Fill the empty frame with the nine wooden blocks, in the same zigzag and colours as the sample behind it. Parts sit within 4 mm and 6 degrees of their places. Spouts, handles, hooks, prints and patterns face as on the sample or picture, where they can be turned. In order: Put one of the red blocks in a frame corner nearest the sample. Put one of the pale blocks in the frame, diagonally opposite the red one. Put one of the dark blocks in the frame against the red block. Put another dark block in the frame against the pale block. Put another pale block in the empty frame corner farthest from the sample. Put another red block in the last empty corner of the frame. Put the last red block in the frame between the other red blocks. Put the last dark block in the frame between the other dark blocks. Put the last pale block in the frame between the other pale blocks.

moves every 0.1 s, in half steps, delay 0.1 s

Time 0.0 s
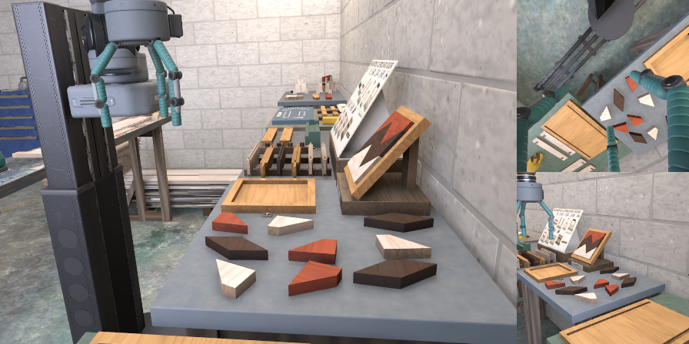C516 R450526419500600500513500599128e427417459

hold
B500496504
B500486513
B500473526
B499460539
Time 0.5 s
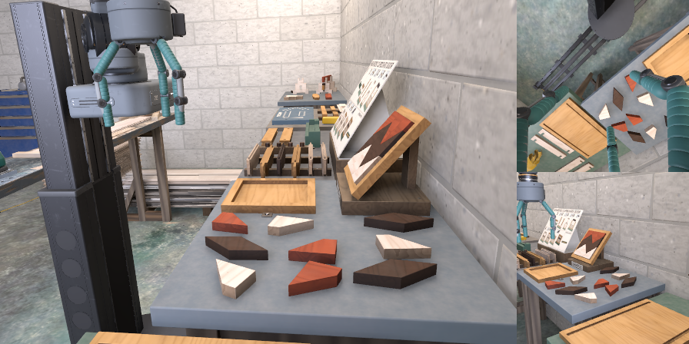C516 R453526418500600499510501599128e427417458

B498450549
B496442555
B493439558
B491440558
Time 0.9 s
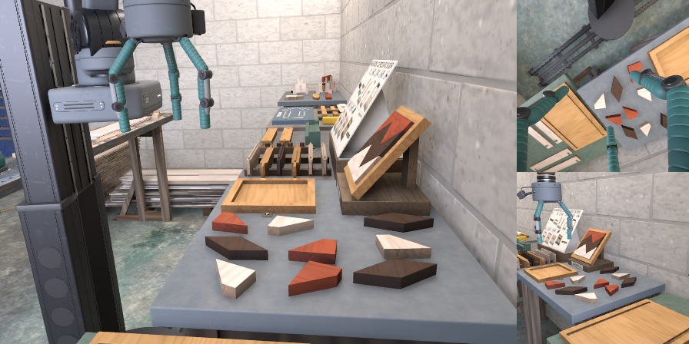C516 R464526405500600500495500600128e432417443

B489444556
B487452549
B488461540
B491472529
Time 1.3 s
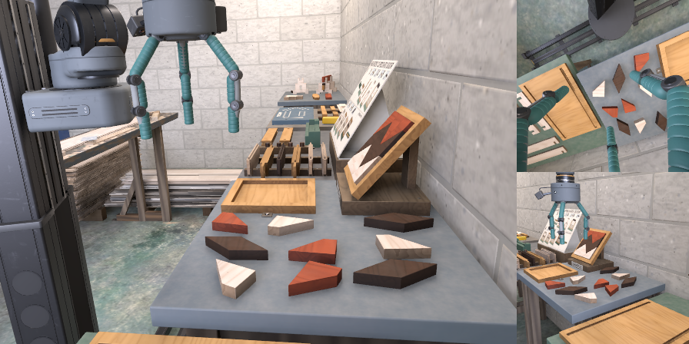C516 R473526393500600500479500598128e437417425

B494485516
hold
hold
hold
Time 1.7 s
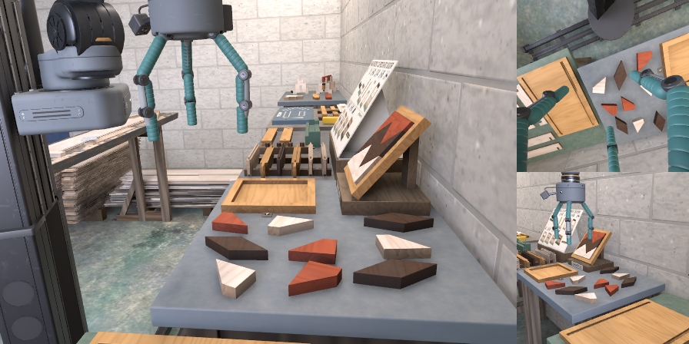C516 R475526391500600500475500597128e438417420

hold
hold
hold
hold
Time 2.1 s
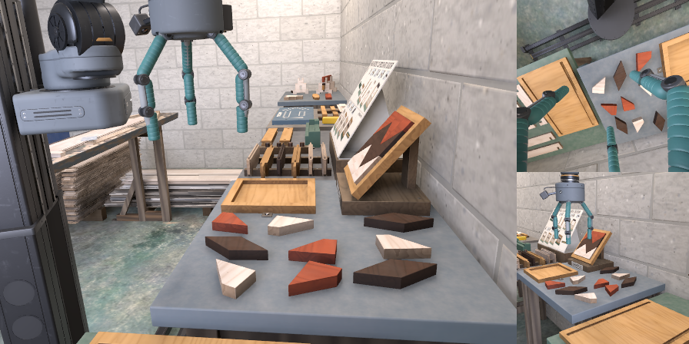C516 R475526391500600500475500597128e438417420

R504500500500496500500
R512500497500492500460
R525502492500482500460
R539504490500472500460
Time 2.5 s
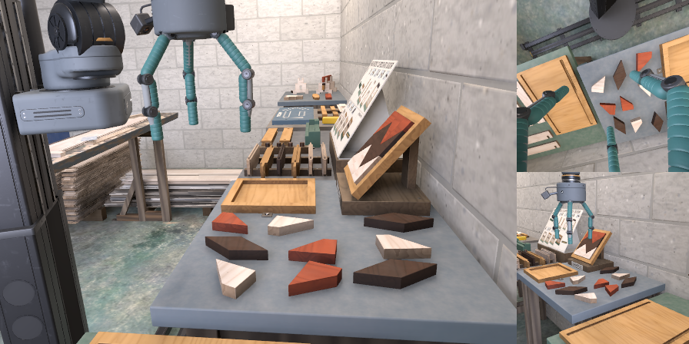C516 R477526391500600500470500595127e439417420

R552512488500466500460
R558522487500462500460
R559538485500458500460
R561552484499458498463
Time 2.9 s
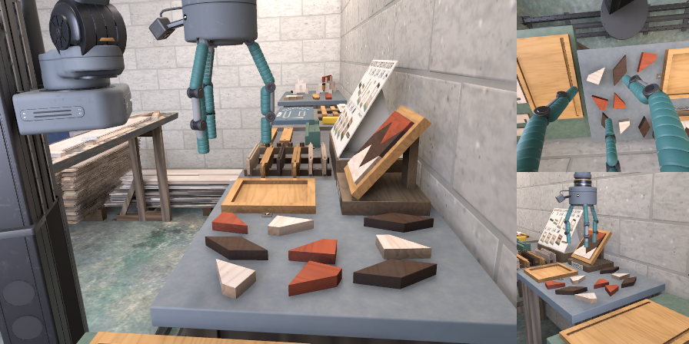C516 R488530388499600500445499584095e448421415

R561568484499458498500
R561578484499458498500
R561584484499458498500
R562586486499458498500
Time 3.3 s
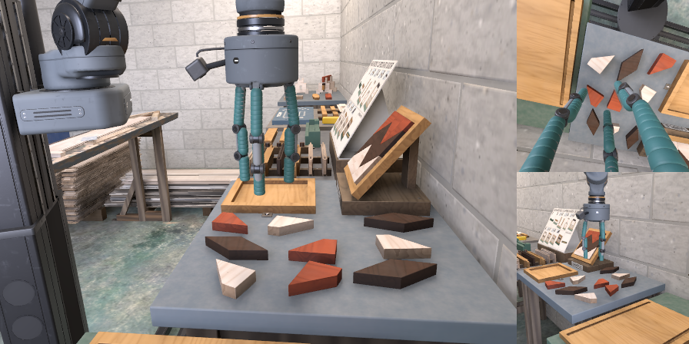C516 R502545385498600501422498562062e463431408

R560586486499458498500
R557580485500462496500
R547568486500468496500
R537558489498474496500
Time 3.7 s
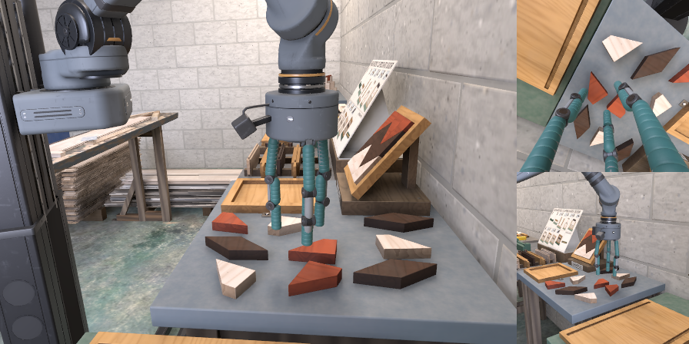C516 R514563382498600501407498536063e477447403

R525546492498484496500
R513534496499492498500
R505520496499496498500
R501508497
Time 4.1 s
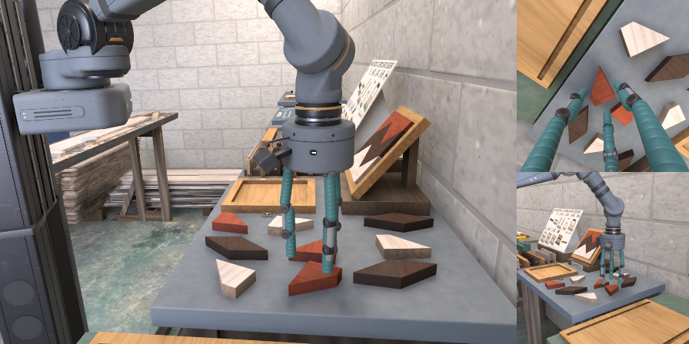C516 R519573381499600501403499525063e482458401

R500502500
hold
hold
hold
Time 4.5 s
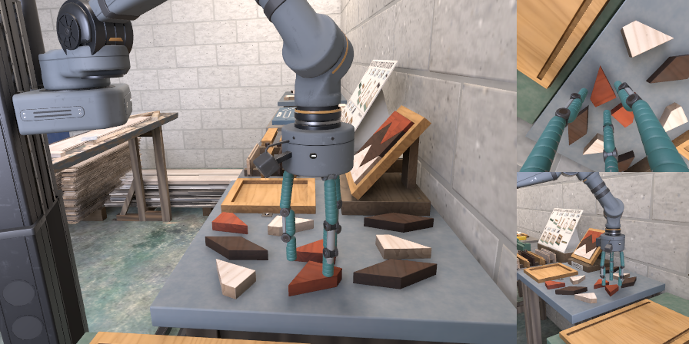C516 R519573381500600500403500525063e482458401

R500506500
R500512500
R500518500498500501500
R501520502498500501480
R501516502
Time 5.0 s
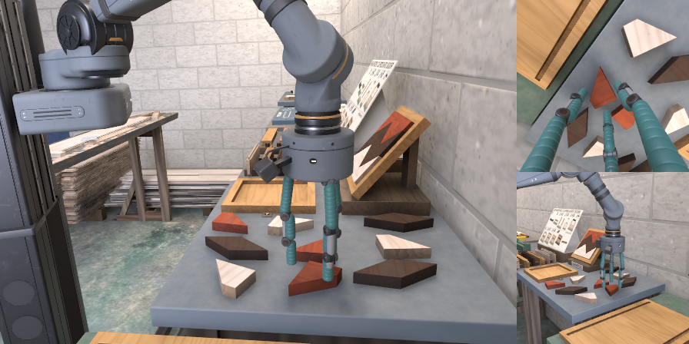C516 R519576381499600500403499525063e483460401

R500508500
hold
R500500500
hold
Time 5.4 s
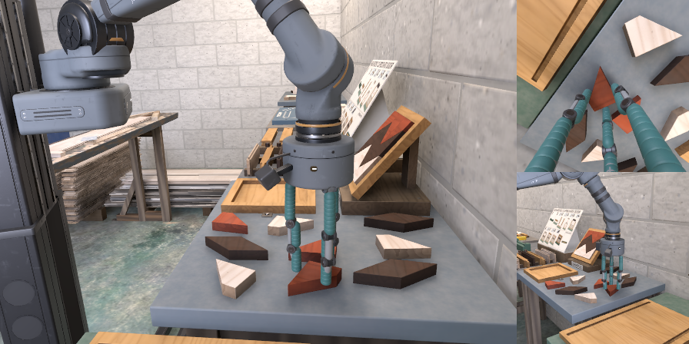C516 R519578381499600500403499525047e484462401

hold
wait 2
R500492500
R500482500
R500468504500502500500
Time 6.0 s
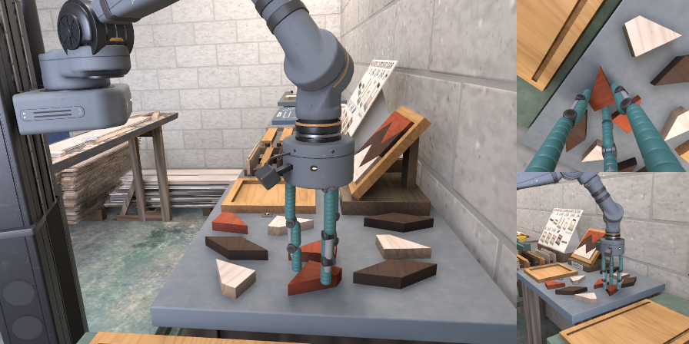C516 R519577381499600500403499525047e484461401

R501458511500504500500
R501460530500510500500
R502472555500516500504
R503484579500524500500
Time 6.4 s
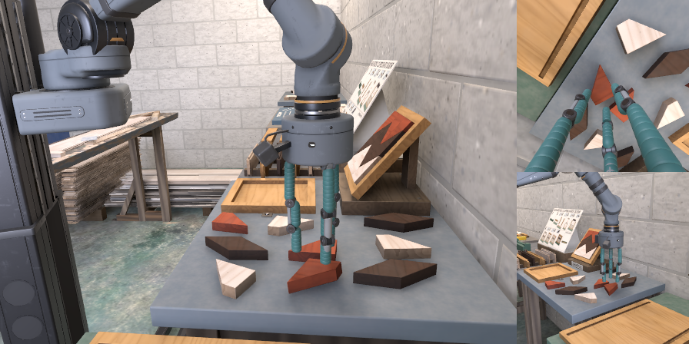C516 R519569384500600500404500529048e482454404

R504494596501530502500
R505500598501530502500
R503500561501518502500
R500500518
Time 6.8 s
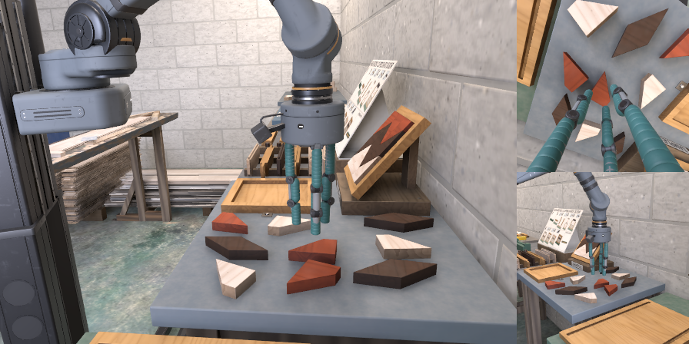C516 R520567403500600499412500548042e485448416

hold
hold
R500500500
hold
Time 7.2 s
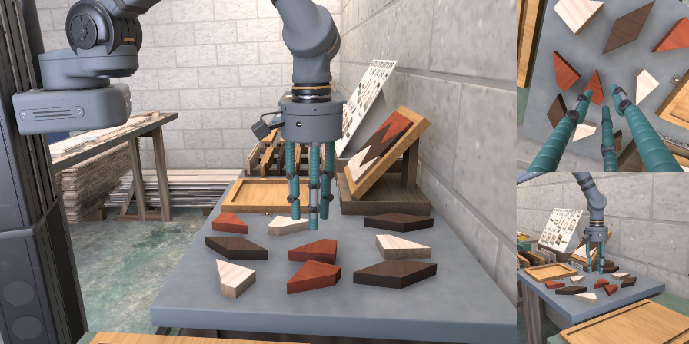C516 R520567405499600500413499550042e486447417

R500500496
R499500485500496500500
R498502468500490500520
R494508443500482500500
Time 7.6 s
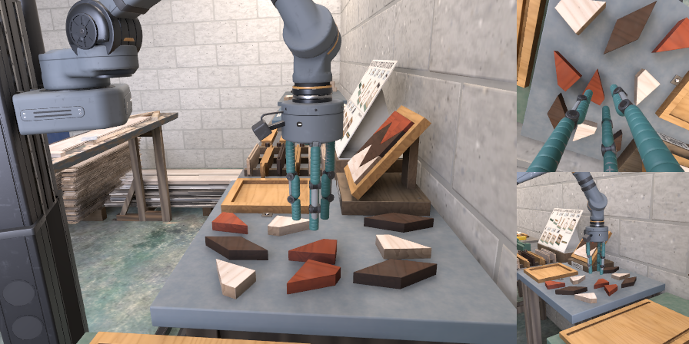C516 R520567404499600500413499549042e486448416

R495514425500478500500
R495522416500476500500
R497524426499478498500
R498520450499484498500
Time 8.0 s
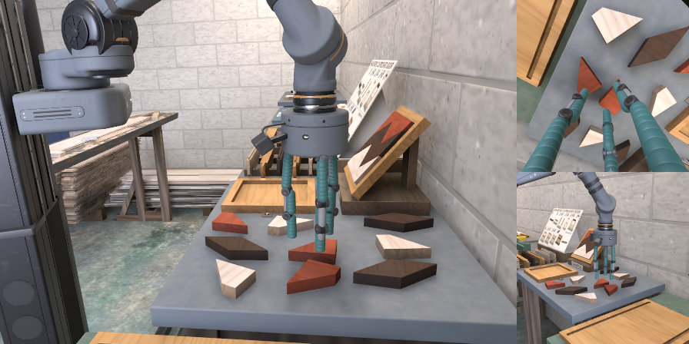C516 R519570390499600500406499535061e484453407

R499510474
R499504489
hold
R500500500500498500500
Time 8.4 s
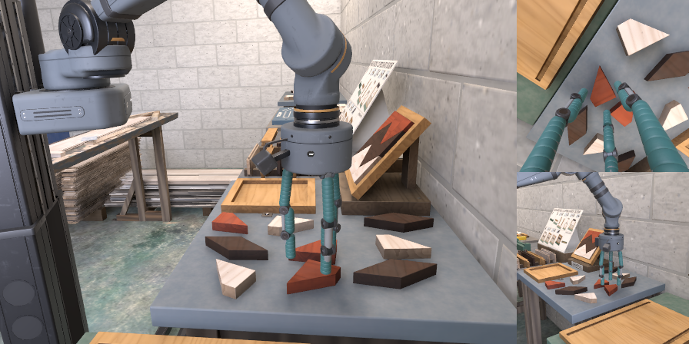C516 R519573382499600500404499528062e483457402

hold
hold
R501506502
R503514501
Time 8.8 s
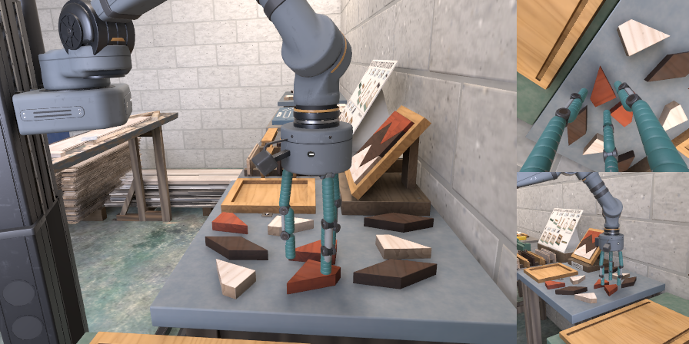C516 R519573382499600500404499527062e483457402

R503520501
R500522500499500498500
R500516500
R500508500
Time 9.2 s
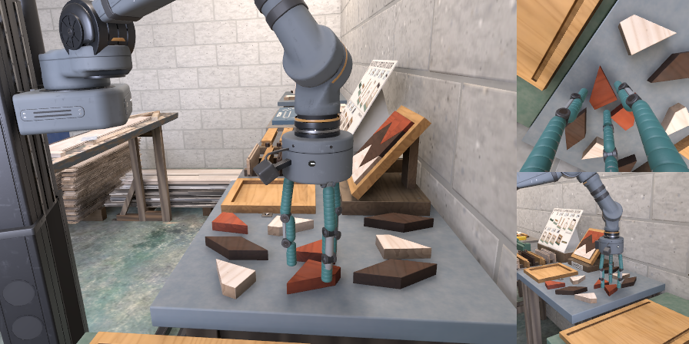C516 R519577382500600500404500527062e484460401

hold
hold
R500500500500500500480
hold
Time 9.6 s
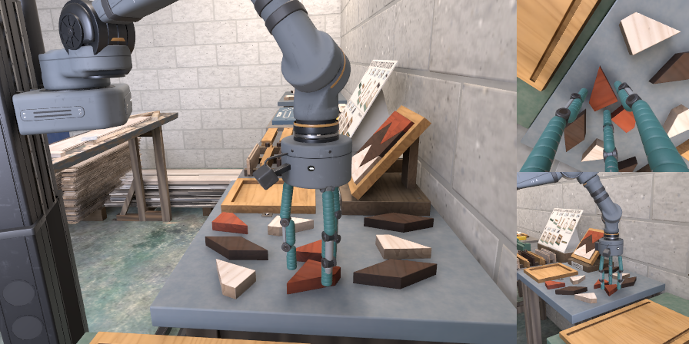C516 R519578382500600500404500527062e484461401

hold
hold
hold
hold
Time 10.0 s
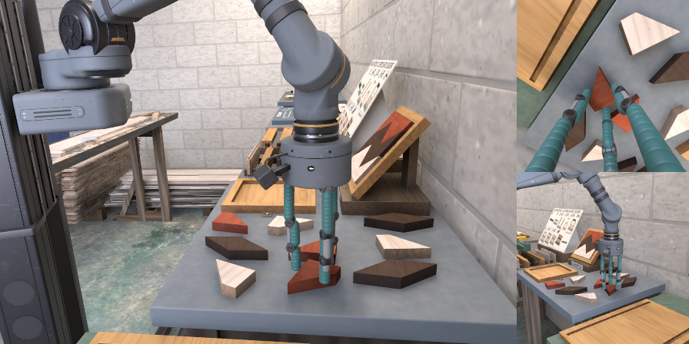C516 R519578382500600500404500527047e484461401

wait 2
R500492500
R500482500
R500470504
R499460512501504502500
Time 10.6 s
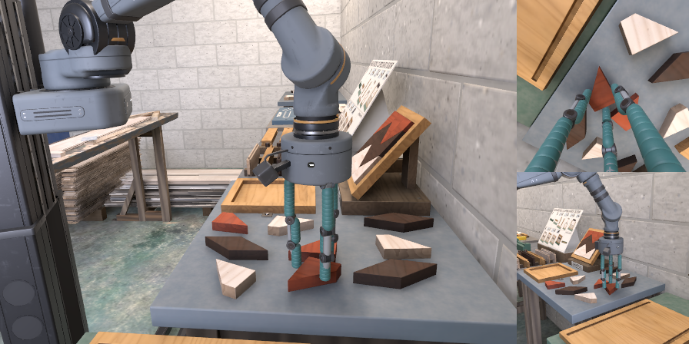C516 R519576382500600499404500527047e484459402

R502460532501510502500
R503470556500516500500
R504484581500524500500
R504494596500530500500
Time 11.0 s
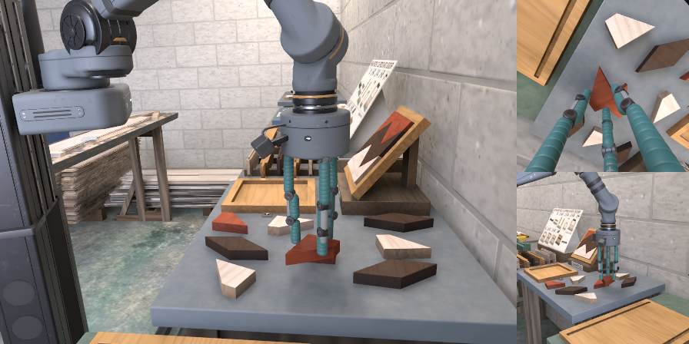C516 R519568389500600500406500534047e483452407

R505498602501530502500
R504500605501532502500
R505500607501534502500
R505500607501532502500
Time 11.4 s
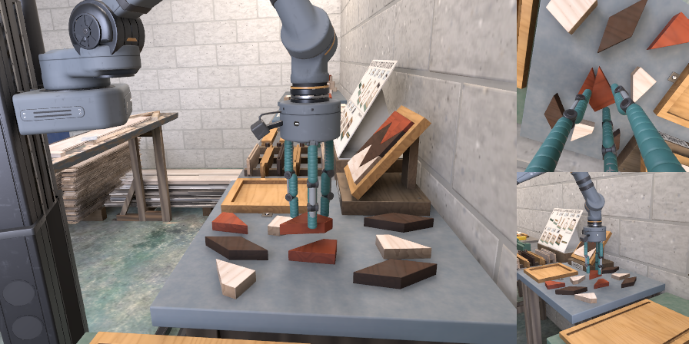C516 R520568411500600499416500554047e487446421

R505500607500532500500
R504500605502534499500
R503500607502534499500
R504500605503532501500
